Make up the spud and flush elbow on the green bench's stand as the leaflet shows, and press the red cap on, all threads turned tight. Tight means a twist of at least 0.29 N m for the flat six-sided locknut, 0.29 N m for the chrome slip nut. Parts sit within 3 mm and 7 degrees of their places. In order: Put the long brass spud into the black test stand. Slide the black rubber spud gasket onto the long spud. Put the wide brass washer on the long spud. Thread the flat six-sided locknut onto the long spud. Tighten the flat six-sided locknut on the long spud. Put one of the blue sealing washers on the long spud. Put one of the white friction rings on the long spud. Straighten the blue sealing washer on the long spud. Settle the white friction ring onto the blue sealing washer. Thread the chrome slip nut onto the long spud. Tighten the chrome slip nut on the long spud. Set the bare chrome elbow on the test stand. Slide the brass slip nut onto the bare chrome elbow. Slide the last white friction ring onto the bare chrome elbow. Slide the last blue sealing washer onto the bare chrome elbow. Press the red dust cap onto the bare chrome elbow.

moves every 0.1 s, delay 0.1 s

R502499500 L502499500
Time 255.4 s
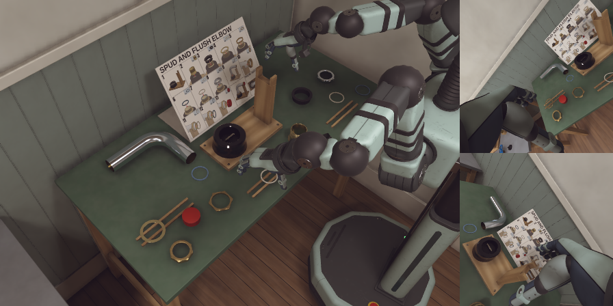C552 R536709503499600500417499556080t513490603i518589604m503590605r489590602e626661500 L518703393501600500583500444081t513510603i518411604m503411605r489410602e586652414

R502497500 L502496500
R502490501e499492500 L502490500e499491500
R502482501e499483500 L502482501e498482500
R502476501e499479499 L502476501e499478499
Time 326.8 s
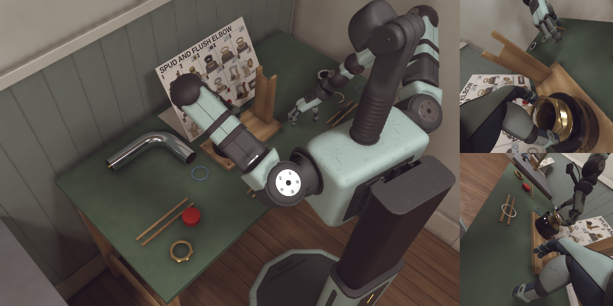C552 R563782512500600500402500482067t513499604i520579606m505579605r492534555e633682512 L497776498490599504450498413068t513500605i519420606m506419605r492464547e475674432

L497503501497500494500
L498504500497500494500
L499505499497500495500
hold
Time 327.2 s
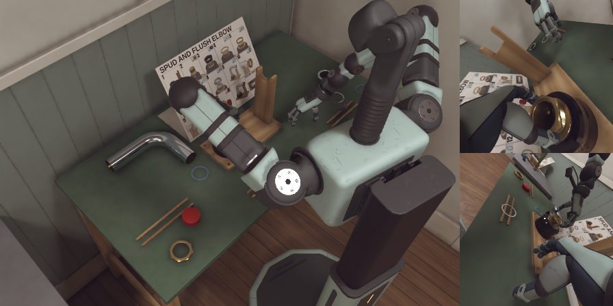C552 R563782512500600500402500482067t513499604i520579606m505579605r492534555e633682512 L497779499496600501450499413067t514500604i519420606m505419605r492464547e474677433

hold
hold
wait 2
L501495499t499488501i500507501
L501490499
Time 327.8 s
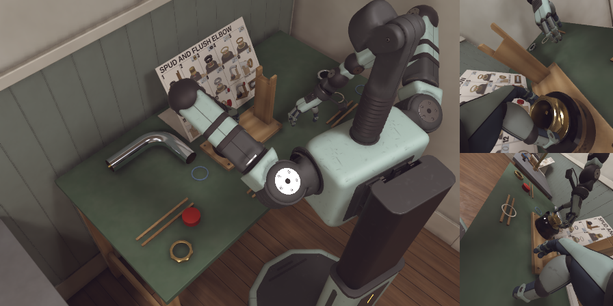C552 R563782512500600500402500482067t513499604i520579606m505579605r492534555e633682512 L496780499499600499450498413067t514500604i519420606m505419605r492464547e473678433

L500487499
L500488498
L500488499
L500489499
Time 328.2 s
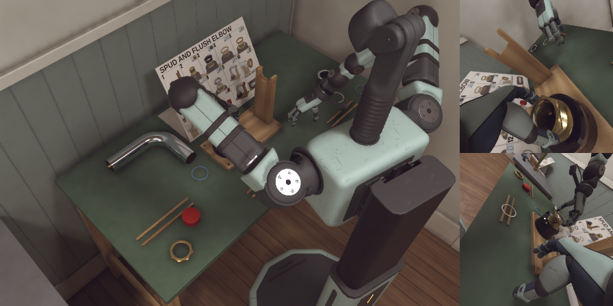C552 R563782512500600500402500482067t513499604i520579606m505579605r492534555e633682512 L497775499499600499450498413068t512500605i519420606m505419605r492464547e474675431

hold
hold
hold
hold
hold
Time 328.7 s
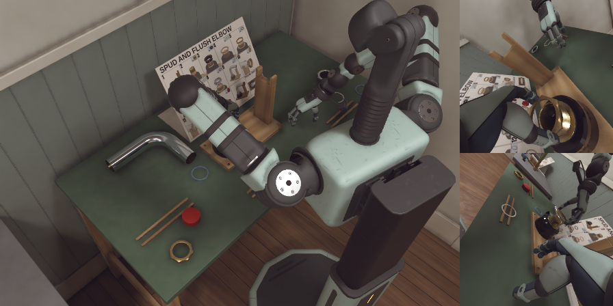C552 R563782512500600500402500482067t513499604i520579606m505579605r492534555e633682512 L496773499499600499450498413068t512500605i519420606m505419605r492464547e474674430

L503505497503500504500e499504502
L505511496505500508500
L503511497504500506500
L500507499
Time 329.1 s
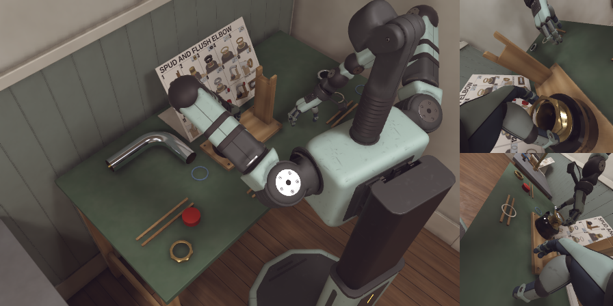C552 R563782512500600500402500482067t513499604i520579606m505579605r492534555e633682512 L497776498492600503450499413068t512500605i519420606m505419605r492464547e474674431

L498505500499500498500
L497504500497500495500
L498504500496500494500
L499505499497500494500
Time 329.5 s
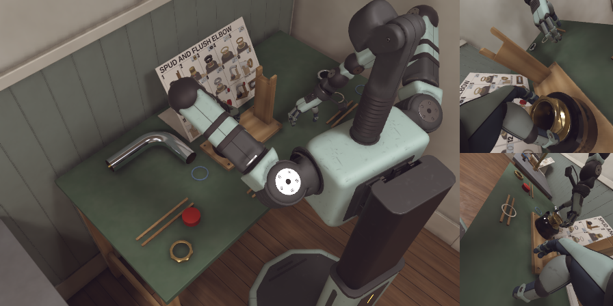C552 R563782512500600500402500482067t513499604i520579606m505579605r492534555e633682512 L497778499496600501450499413068t512500605i520420606m505419605r492464547e474677432

hold
L500500498
hold
hold
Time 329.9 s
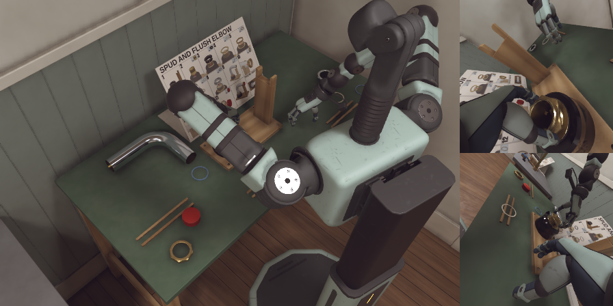C552 R563782512500600500402500482067t513499604i520579606m505579605r492534555e633682512 L497780499500600499450499413068t512500605i519420606m505419605r492464547e472679432

hold
L500495499
L500490499499500500500t502488500i499507500
L501487499
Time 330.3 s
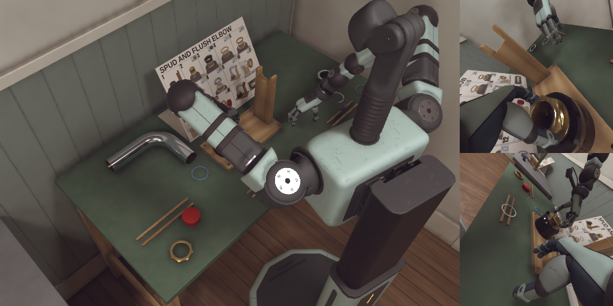C552 R563782512500600500402500482067t513499604i520579606m505579605r492534555e633682512 L497778499500600498450499413067t512500605i519420606m505419605r492464547e473678432

L501488499
L500488499
L500489499
L500494499
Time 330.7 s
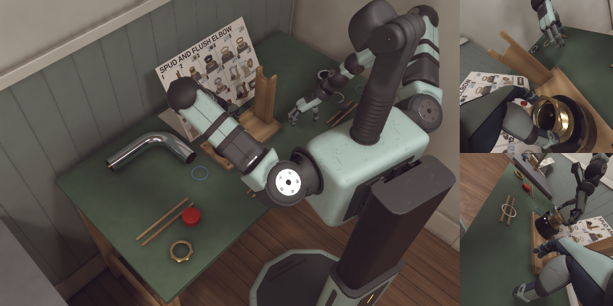C552 R563782512500600500402500482067t513499604i520579606m505579605r492534555e633682512 L497774499500600498450498413068t513500604i519421605m505420605r492464547e473675431

hold
hold
hold
Lt499487501m501506500
hold
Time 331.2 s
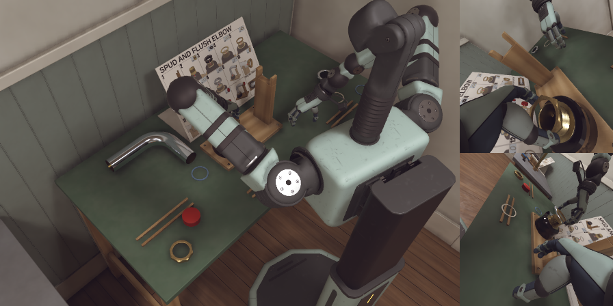C552 R563782512500600500402500482067t513499604i520579606m505579605r492534555e633682512 L497773499500600498450498413068t513500604i519421605m506420605r492464547e473674430

hold
L502502498503500504500
L503506497506500508500
L503508497506500509500
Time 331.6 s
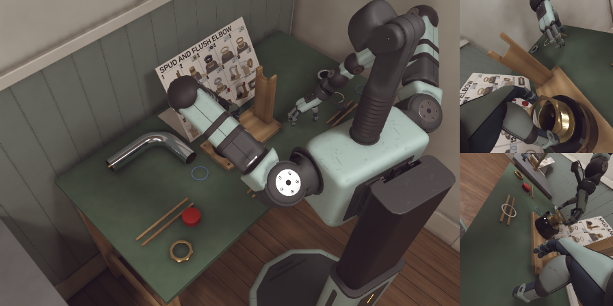C552 R563782512500600500402500482067t513499604i520579606m505579605r492534555e633682512 L497774498494600502450499413068t512500605i519421605m506420605r492464547e474674431

L502508497504500506500
L500507499502500503500
L498504500
L498502501498500497500
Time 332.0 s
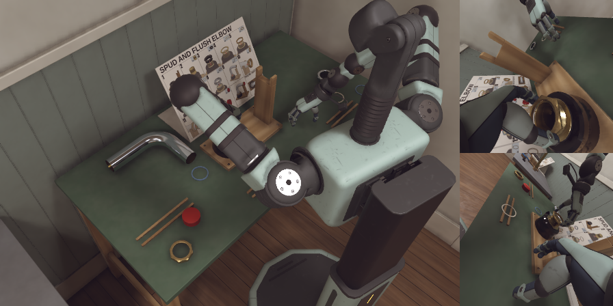C552 R563782512500600500402500482067t513499604i520579606m505579605r492534555e633682512 L497777498488599506450499413068t512500605i519421605m506420605r492464547e475675432

L498502500496500493500
L499504499496500494500t501487500m499506500
L500505499498500496500
L500503499499500498500
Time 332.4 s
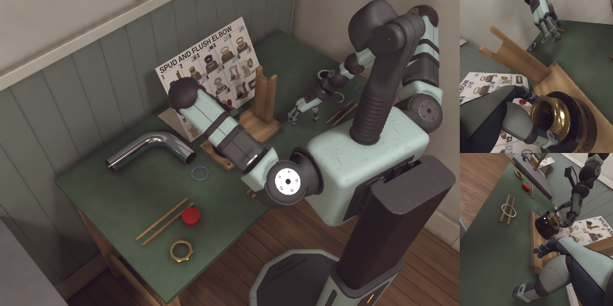C552 R563782512500600500402500482067t513499604i520579606m505579605r492534555e633682512 L497780499497600501450499413067t512500604i519421605m505420605r492464547e473678433

hold
hold
hold
hold
L501503499
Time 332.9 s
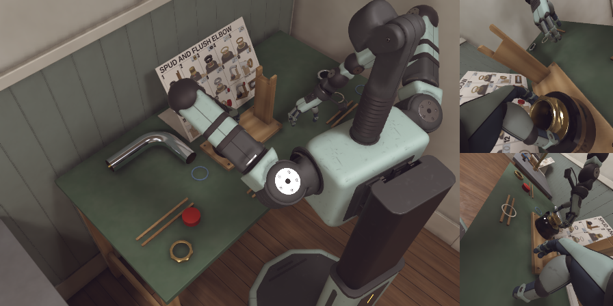C552 R563782512500600500402500482067t513499604i520579606m505579605r492534555e633682512 L497780499497600501450499413067t513500604i519421605m505420605r492464547e473678433

L501505499
L500504499
hold
hold
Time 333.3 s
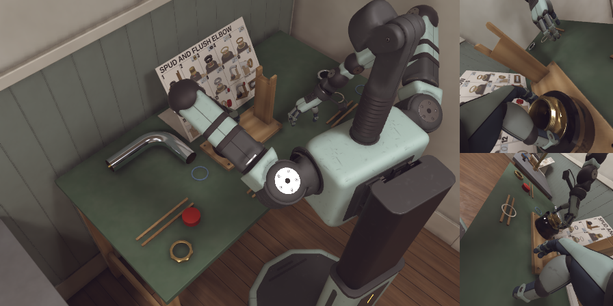C552 R563782512500600500402500482067t513499604i520579606m505579605r492534555e633682512 L497782499497600500450499413068t513500604i519421605m505420605r492464547e473679433

hold
Lt500494501i500503501m500503500
Lt500501500i500501500m500501500
Li500499500m500499500
hold
Lt500501500i500499500m500499500
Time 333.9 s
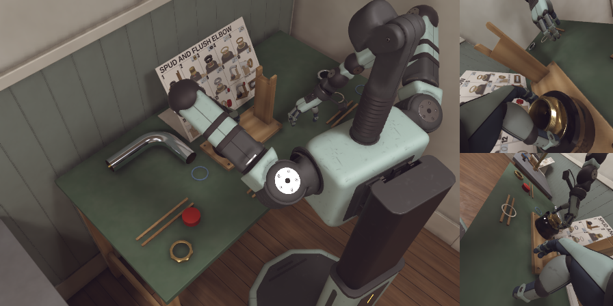C552 R563782512500600500402500482067t513499604i520579606m505579605r492534555e633682512 L497782499497600501450499413070t512502604i519419605m505419605r492464547e473679433

Li500499500m500498500
Lt500505500i500495500m500495500
Lt500508499i500493499m500493500r500501504
Lr500502505
Lm500498500r500502506
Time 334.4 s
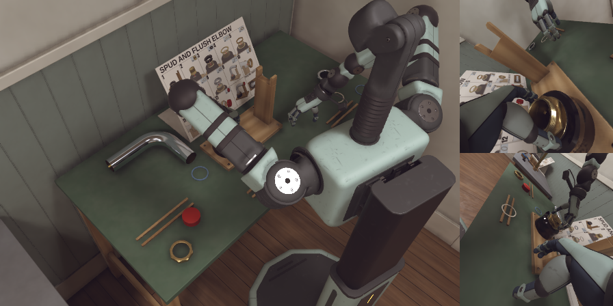C552 R563782512500600500402500482067t513499604i520579606m505579605r492534555e633682512 L497782499497600501450499413080t512507604i519414605m505414605r492464548e473679433

Li501499500r500501504
Lr500501503
hold
Lr500500501
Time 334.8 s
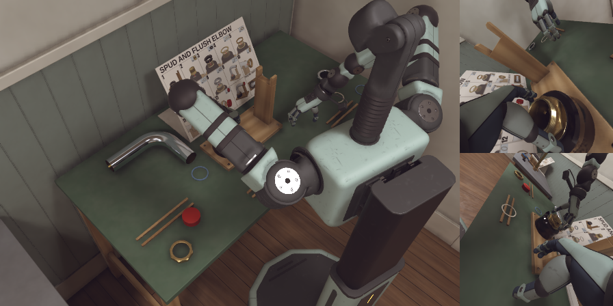C552 R563782512500600500402500482067t513499604i520579606m505579605r492534555e633682512 L497782499497600501450499413081t512510603i520411604m505411605r492466555e473679433

hold
hold
Lt500499500
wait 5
L500496499
L500489499
L500485498
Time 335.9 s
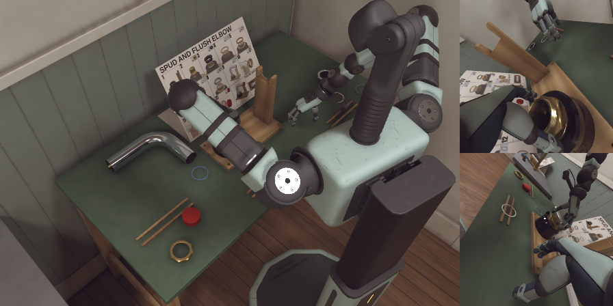C552 R563782512500600500402500482067t513499604i520579606m505579605r492534555e633682512 L497781499497600501450499413081t512509603i520411604m505411605r492466555e473679433

L501484498
L501488498
hold
L500499499
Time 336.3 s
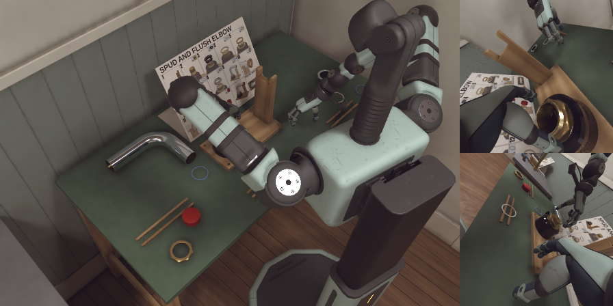C552 R563782512500600500402500482067t513499604i520579606m505579605r492534555e633682512 L497775498497600501450499413081t512509603i520411604m505411605r492466555e474675431

hold
hold
hold
hold
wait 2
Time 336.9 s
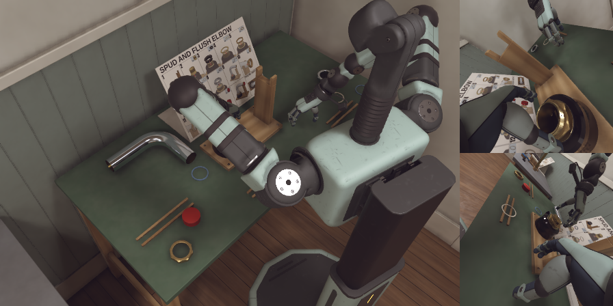C552 R563782512500600500402500482067t513499604i520579606m505579605r492534555e633682512 L497775498497600501450499413081t512509603i520411604m505411605r492466555e474675431

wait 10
Lt508499501i500497499m500499500
Lt534475500i501488494m500490499r500501509
Lt549449488i502476485m499477494r498489533
Lt540428470i502471478m499471488r495450544
Lt505426460i501480484m498475486r494415518
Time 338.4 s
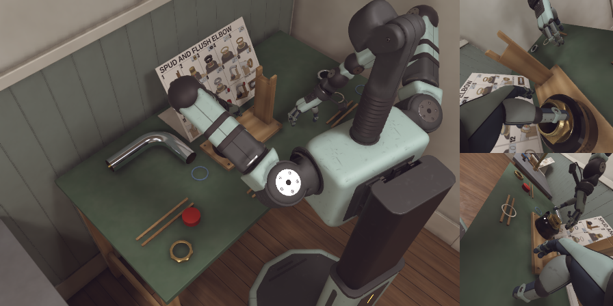C552 R563782512500600500402500482067t513499604i520579606m505579605r492534555e633682512 L497775498497600501450499413069t556477599i521396597m505395602r491464578e474675431

Li501491491
Lt487478487i500498498m499492493
Lt491494498i500501501m500500499r500491493
Lt493502506i501508507m500529515r501511507
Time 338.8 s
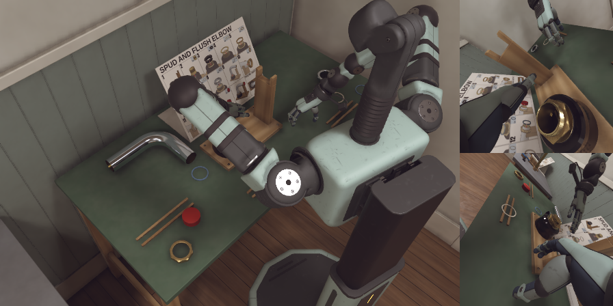C552 R563782512500600500402500482067t513499604i520579606m505579605r492534555e633682512 L497775499497600501450499413026t554417564i522382584m503375589r486383587e474675431

Lt489509512i502513511m501575507r503554513
Lt484514513i502519514m501585470r505582486
Lt482514509i501517510m501557452r505568458
Lt486507503i500512506m500519462r503532454
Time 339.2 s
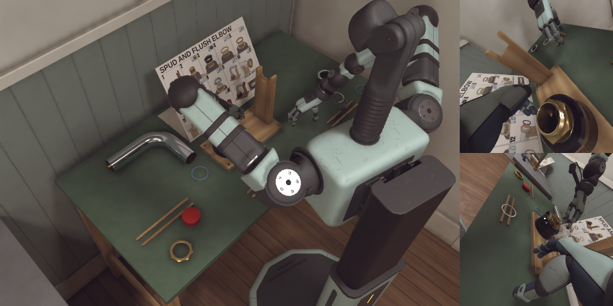C552 R563782512500600500402500482067t513499604i520579606m505579605r492534555e633682512 L497775498497600501450499413000t535429579i524401599m504465571r491464578e474675431

Lt492503499i500507503
Lt497502500m500500494
Lt500503500m500500495r500499495
L500498500496500501500t500503501r500499496
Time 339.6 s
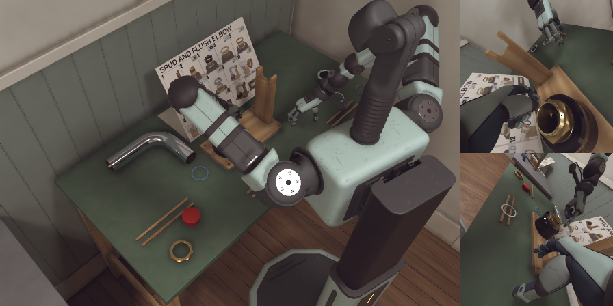C552 R563782512500600500402500482067t513499604i520579606m505579605r492534555e633682512 L497775499497600501450499413000t528432578i524407602m504466555r492469552e474675431

L500496502491500504500t501502501
L500494504486500508500t500501501
L500493505481500510500
L501498504480500510500t499500500
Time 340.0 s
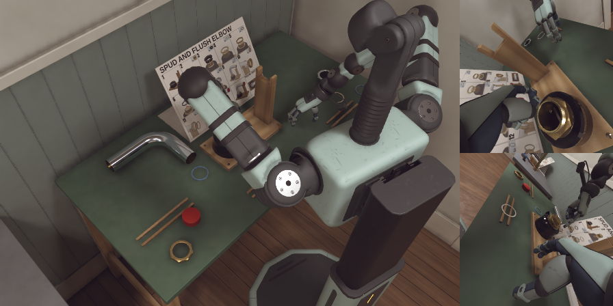C552 R562782512500600500402500482067t513499604i520579606m505579605r492534555e633682512 L496773499489598485451481415000t528434579i524408602m504467554r492468549e480672436

L502505502482499509500
L502511498488499506500
L502514496
L503510484
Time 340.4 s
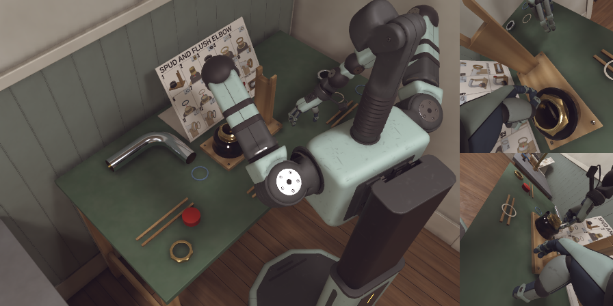C552 R563783512500600500402500482067t513499604i520579606m505579605r492534555e633682512 L497777500479591463455458422000t527434579i524408602m504467554r492468549e493673447

L506504467e490492489
L501499461e486488483
L490499462e485490482
L478500471i499504501e484495484
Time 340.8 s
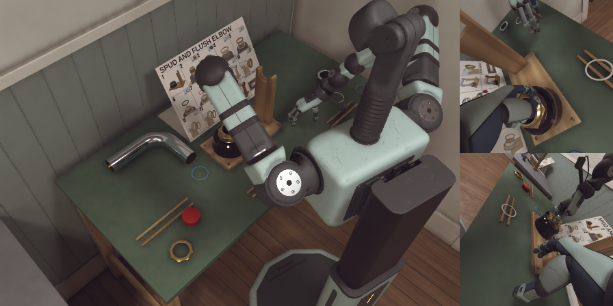C552 R563782512500600500402500482067t513499604i520579606m505579605r492534555e633682512 L498778487479591463454458421000t527434579i525405601m504467554r492468549e489670442

L470500481e484499486
L467500493i498503501e487504491
L467500505i498502501e491509498
L472500518500500501500i497500500e496513506
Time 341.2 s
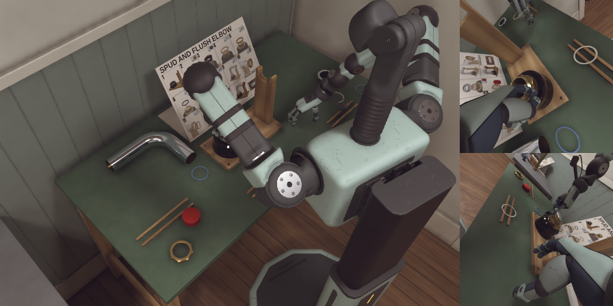C552 R563782512500600500402500482067t513499604i520579606m505579605r492534555e633682512 L486778481480591463454458422000t527434579i526410603m504467554r492468549e483668436

L481499528
L495500532
L508500533
L520500527
